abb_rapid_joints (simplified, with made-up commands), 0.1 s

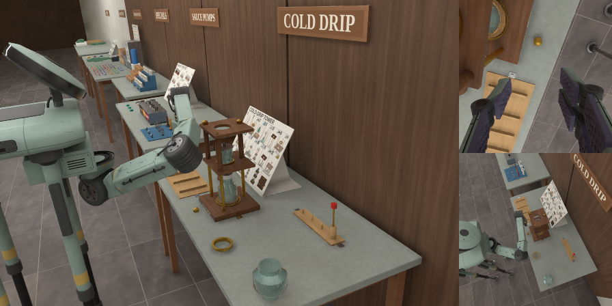R joints 46 110 -63 115 -60 100 152, 585 132 277, 3 6 -100, -96 -28 -4, 55. Torso joints 600. Base. Camera 212 -1287 854, 34 86 -38, 92 -39 -7
MoveAbsJ [45.8,110.3,-62.7,115.5,-59.9,100.0,151.7], v10, fine, tool0;
g_MoveTo 54.8;
Set_torso [599.5];
Set_base [0.0,0.0,0.0];

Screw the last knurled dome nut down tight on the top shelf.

MoveAbsJ [45.7,106.5,-67.8,121.2,-65.7,97.1,146.1], v300, fine, tool0;
Set_base [0.0,-0.1,0.0];
